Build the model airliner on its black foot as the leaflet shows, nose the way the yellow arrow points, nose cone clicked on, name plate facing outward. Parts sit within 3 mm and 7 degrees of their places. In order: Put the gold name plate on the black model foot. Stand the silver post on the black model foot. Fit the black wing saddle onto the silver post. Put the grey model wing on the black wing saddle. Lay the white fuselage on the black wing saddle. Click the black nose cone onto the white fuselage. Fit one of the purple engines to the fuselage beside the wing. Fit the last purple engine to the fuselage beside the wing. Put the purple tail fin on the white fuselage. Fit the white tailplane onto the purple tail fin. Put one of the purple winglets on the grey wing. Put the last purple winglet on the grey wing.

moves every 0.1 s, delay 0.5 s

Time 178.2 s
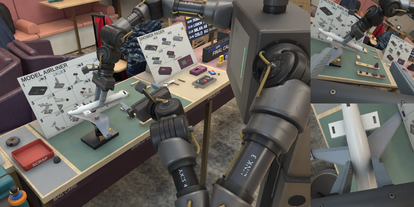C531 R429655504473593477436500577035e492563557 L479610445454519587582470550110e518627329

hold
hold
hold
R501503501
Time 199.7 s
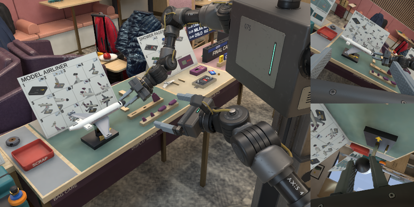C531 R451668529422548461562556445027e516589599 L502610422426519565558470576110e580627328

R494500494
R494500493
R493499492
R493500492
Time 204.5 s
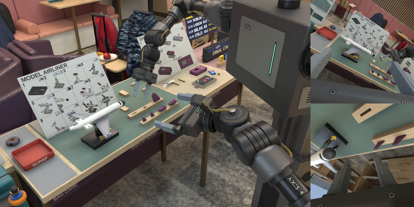C531 R472665536477579443583546530043e530575609 L502610423426519565558470576110e580627328

R511502504509482502500
R511502504508482503500e490496497
R510502503508483503500
R510502504508483504500
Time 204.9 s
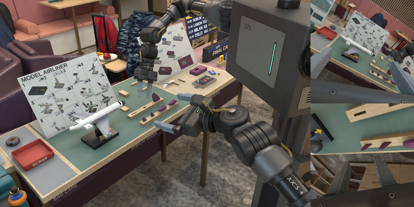C531 R477666538490586449571542556043e527575608 L502610422426519565558470576110e580627328

R511502504508483504500
R510502504508482505500
R509502504507483505500
R509502504507483506500
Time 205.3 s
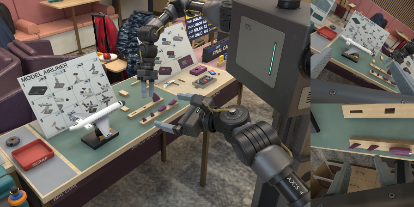C531 R482667540498591458552536577043e523574606 L502610422426519565558470576110e580627328

R509502504506483506500
R509502503506482506500
R509502503506482507500
R509502503505483508500
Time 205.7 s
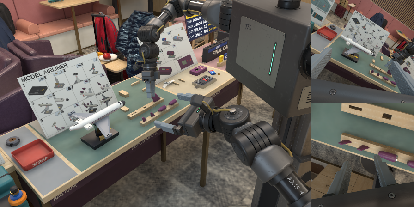C531 R486668542501595469528530591043e521573605 L502610422426519565558470576110e580627328

R509502504504483508500
R508502504504483508500
R508502503504483508500
R508503502503483508500
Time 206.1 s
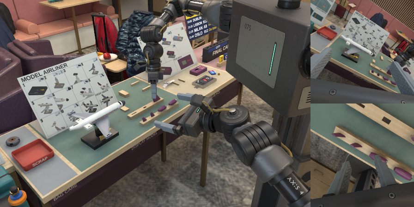C531 R489669543498597477501523597043e521574605 L502610422426519565558470576110e580627328

R508503502503483508500
R508503502502483509500
R507503502501482509500
R507504502501482509500
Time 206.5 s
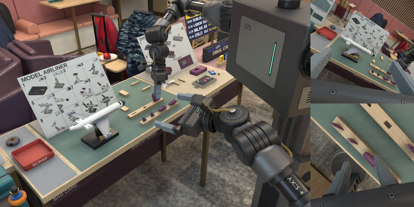C531 R493670545492598482474516595043e523574606 L502610423426519565558470576110e580627328

R506504501500483509500
R505504501500486507500
R503503501500489505500
R502502500499494503500
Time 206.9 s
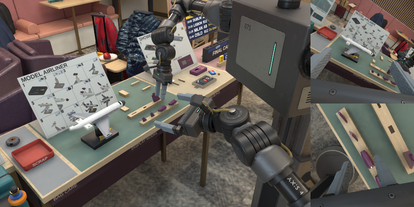C531 R496671546484597482449508586043e528575609 L502610422426519565558470576110e580627328

hold
R500500500
hold
R500502500
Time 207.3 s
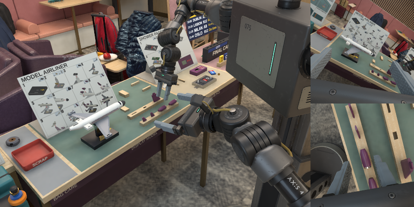C531 R498673547478595478431501572043e535575612 L502610423426519565558470576110e580627328

R500511501
R500521502
R500528502
R500530501500499500500
R500524501
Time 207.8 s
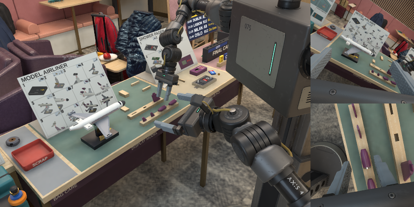C531 R498673547477594476428500570043e537574612 L502610422426519565558470576110e580627328

R500516501
R501508500
hold
hold
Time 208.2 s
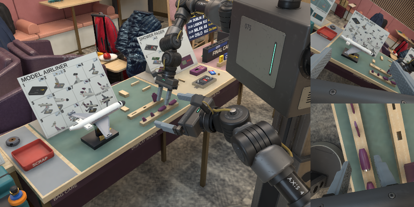C531 R498681547477594476428500570043e533576611 L502610422426519565558470576110e580627328

R500500500500500500460
R500500500500500500460
R500500500500500500460
hold
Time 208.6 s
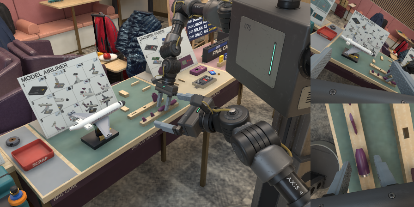C531 R498689547477594476428500569043e529579609 L502610422426519565558470576110e580627328

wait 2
R500500500500500500471
hold
R500498500
R500491500
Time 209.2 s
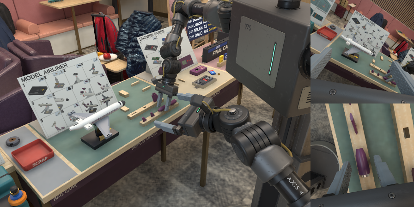C531 R498689547477594476428500569043e529579609 L502610422426519565558470576110e580627328

R499483499
R492473495
R482467490
R470466484
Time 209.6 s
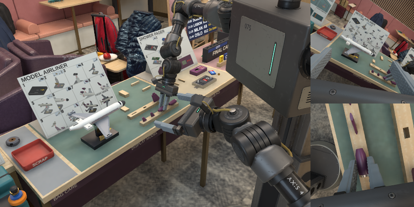C531 R498689547477594476428500569020e529579609 L502610422426519565558470576110e580627328

R460468479
R454471476
R453473475501499500500
R453475475
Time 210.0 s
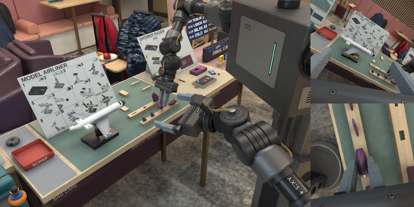C531 R497682547477594476428500569020e532577610 L502610423426519565558470576110e580627328

R452476475e459489474
R452478474
R451479474500499500500
R452482474
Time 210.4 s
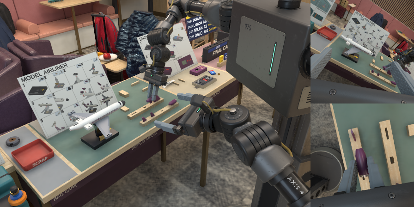C531 R482668538477594475428501569020e523575606 L502610422426519564558470576110e580627328

R451483474
R450484473500499501500
R450486473
R450490474e471491458
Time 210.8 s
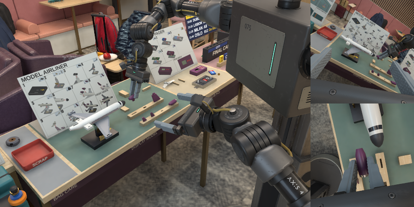C531 R463658527477594476427500569020e506572594 L502610423426519564558470576110e580627328

R449493473
R449501473
R454511476
R466520483
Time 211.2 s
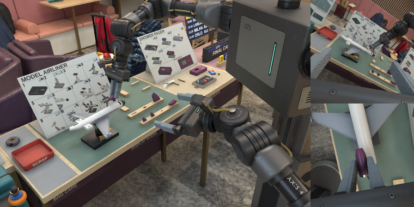C531 R442651515478594475426501567020e493569580 L502610423426519564558470576110e580627328

R479525490
R491518497500499501500
hold
hold
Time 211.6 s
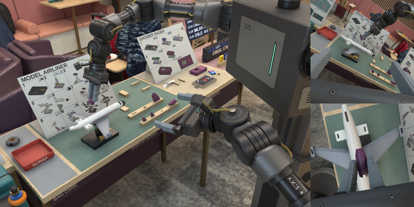C531 R422648503478594475426501567020e481567559 L502610422426519564558470576110e580627328

hold
hold
hold
R497503496
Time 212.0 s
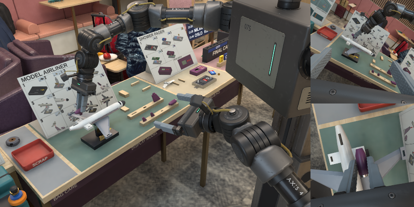C531 R411656497478594475425500567020e477572546 L502610422426519565558470576110e580627328

R494504493
R493506492
R494506494
R497506496
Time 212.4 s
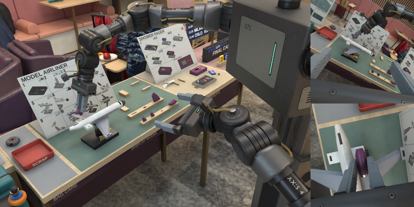C531 R412657497478594475425500566020e477572546 L502610422426519565558470576110e580627328

R499504499
R500504500
R500503500
R500503500
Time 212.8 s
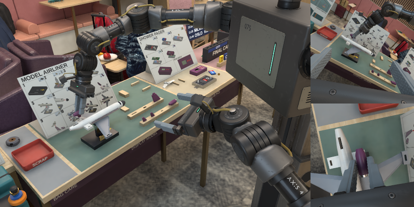C531 R410658495478594475425500566020e476574542 L502610423426519565558470576110e580627328

R500502500
R500503500
R501503500
R501502500
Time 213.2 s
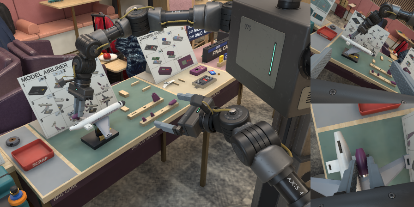C531 R409660494478594475425500566020e476575540 L502610422426519565558470576110e580627328

hold
R500500500
hold
hold
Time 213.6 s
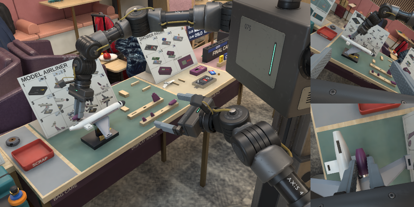C531 R409662494478594475425500566020e476576540 L502610422426519565558470576110e580627328

R500502500
R500503500500500500510
R500503500500500500507
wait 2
R501498501
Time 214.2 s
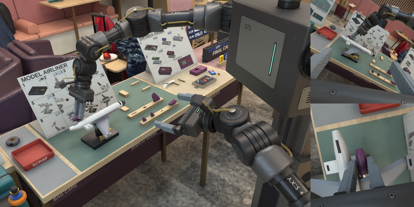C531 R409662494478594475425500566020e476576540 L502610422426519565558470576110e580627328

R503487502
R507476505
R521474513
R537481523500500500518
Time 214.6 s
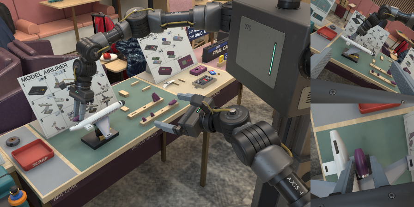C531 R409663494478594475425500566029e476577540 L502610422426519565558470576110e580627328

R546490528
R549496530
R550500530
R550503529500501499500e529498546
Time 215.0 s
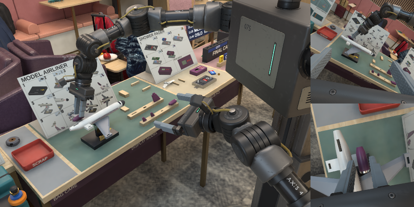C531 R410658495478594475425500566027e476574543 L502610422426519565558470576110e580627328

R549504529
R550505529
R549506529
R549507530
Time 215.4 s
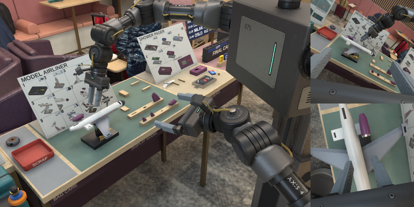C531 R427653506477594475425499567042e484570565 L502610423426519565558470576110e580627328

R548507530501501499500
R549508529
R549509528
R549509528
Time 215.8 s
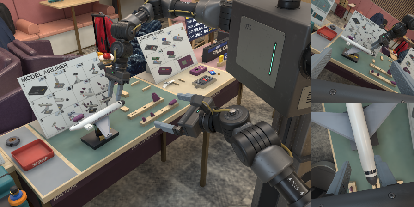C531 R447654519477594475426500567045e496570584 L502610422426519565558470576110e580627328

R549510529500501499500
R548511529
R547512529
R547514528e557499516
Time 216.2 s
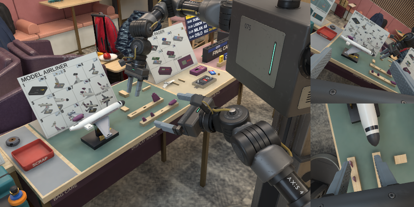C531 R467657532477594476427499568045e512572599 L502610423426519565558470576110e580627328

R547516527500501500500
R544518525
R535520521
R524519515
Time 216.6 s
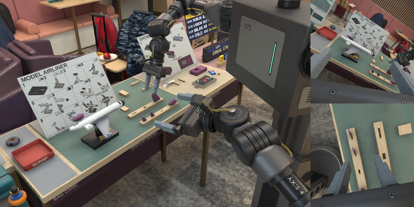C531 R487662545477595477427500569045e532573610 L502610423426519565558470576110e580627328

R512512508
hold
hold
hold
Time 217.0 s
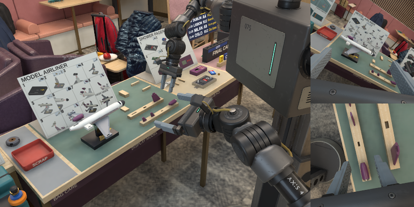C531 R506668557477595477428500569045e554572617 L502610423426519565558470576110e580627328

R500511499
R500522499
R500528500e471502497
R499528501e467501496
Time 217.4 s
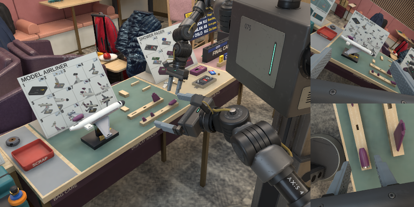C531 R512674562477595477428500569045e560571618 L502610422426519565558470576110e580627328

R500523500
R500516500500500500500
R501508500
hold
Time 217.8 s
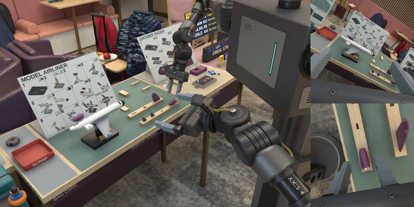C531 R512678562478595477428500569045e557572617 L502610422426519565558470576110e580627328

hold
R500500500500500500460
R500500500500500500460
R500500499500500500460
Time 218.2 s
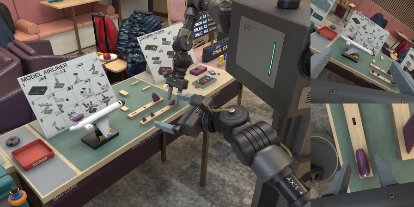C531 R512688562478595477428500569045e546573615 L502610422426519565558470576110e580627328

R500500499500500500465
hold
hold
R500498500
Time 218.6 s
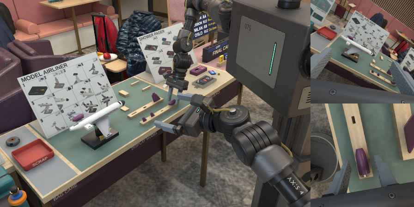C531 R512689562478595477428500569045e545574615 L502610422426519565558470576110e580627328

R500491500
R499483499e510492503
R492475493
R484471486
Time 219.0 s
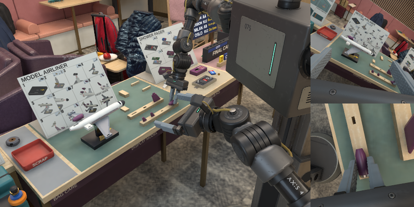C531 R512689562478595477428500569020e545574615 L502610422426519565558470576110e580627328

R472471478
R464475471
R459479467500499500500
R458481466
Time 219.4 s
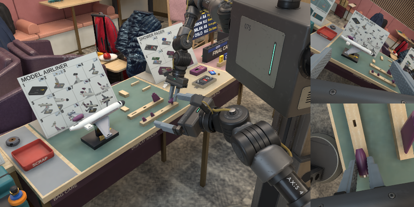C531 R512684561478595477428500569020e548572616 L502610423426519565558470576110e580627328

R458482466
R458483465
R458485465
R457486464500499500500e450499470
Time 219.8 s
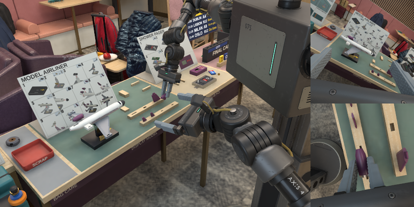C531 R500672551478595477428500569019e543572614 L502610422426519564558470576110e580627328

R457487465e454498469
R456486465e457498467
R459488465e461497467
R458489465500499500500
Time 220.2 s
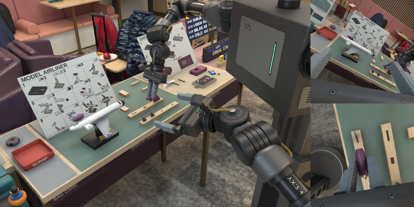C531 R483665536478595476427500569019e524576606 L502610423426519564558470576110e580627328

R458490465
R456490464
R456492464
R457494465500499501500
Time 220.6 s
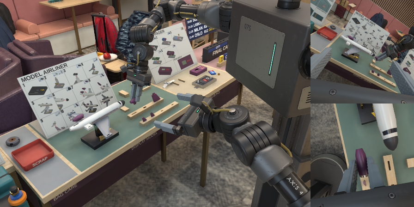C531 R465660520478595476427501568019e505576593 L502610422426519564558470576110e580627328

R457496465
R458499466e476497452
R465505472
R475510480
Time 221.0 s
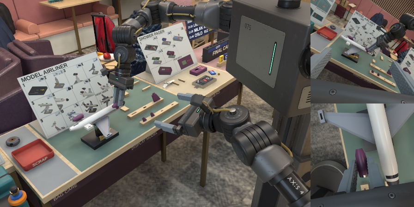C531 R448655504479595476426501567019e490574576 L502610423426519564558470576110e580627328

R488509490
R496503498
hold
hold
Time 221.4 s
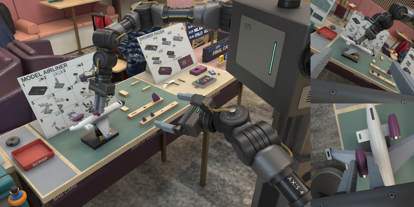C531 R430654489479595476425501567019e480574557 L502610422426519564558470576110e581627328

hold
hold
R497502496501499500500
R494504492
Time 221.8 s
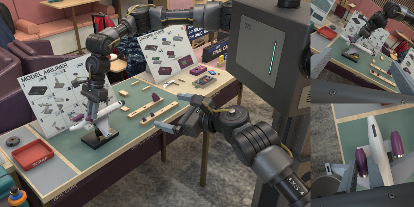C531 R426657485478595476426500567019e477575548 L502610422426519565558470576110e581627328

R493506491500499500500
R495507493500499501500
R497506497500499501500
R499504499
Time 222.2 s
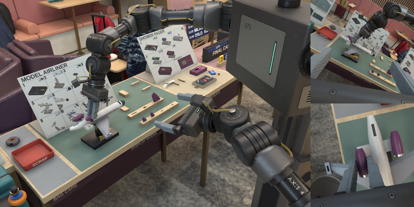C531 R426657485478595476425500567019e478575548 L502610422426519565558470576110e581627328

R500502500
R500502500
R500503499
R500503499
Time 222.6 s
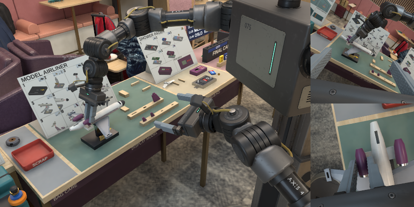C531 R423660482478595476424499565019e476576543 L502610422426519565558470576110e581627328

R500503500
R500503501
hold
R501501500
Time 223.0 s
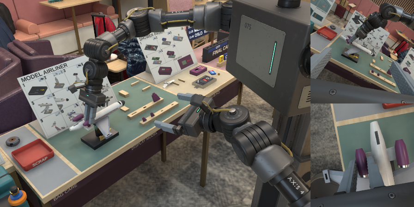C531 R423661482478595476424499565019e476577543 L502610423426519565558470576110e581627328

hold
hold
R499501500
R499503501500501500510
